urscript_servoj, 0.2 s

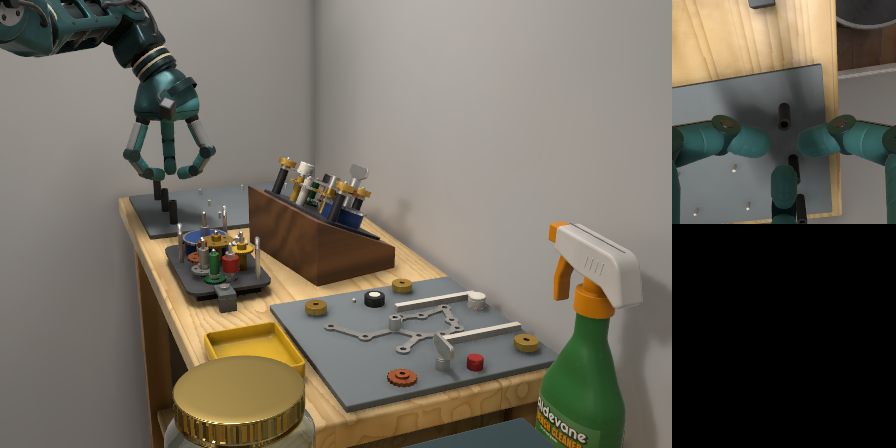R joints -11 9 81 -40 -89 -92, 441 -5 81, 0 0 -100, -22 98 0, 22, tips 0 -20 136, 17 10 136, -17 10 136. Torso joints 840. Base. Camera -384 -744 379, 83 46 -32, 49 -87 1
servoj([-0.1844, 0.1639, 1.4172, -0.6997, -1.5575, -1.6066])
rq_move(216)
set_thumb([0.000, -0.020, 0.136])
set_index([0.017, 0.010, 0.136])
set_middle([-0.017, 0.010, 0.136])
set_torso([0.840])
set_base([0.000, 0.000, 0.0000])

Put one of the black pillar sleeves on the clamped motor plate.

servoj([-0.1892, 0.1725, 1.3720, -0.6963, -1.5328, -1.5724])
set_base([0.000, 0.000, 0.0001])
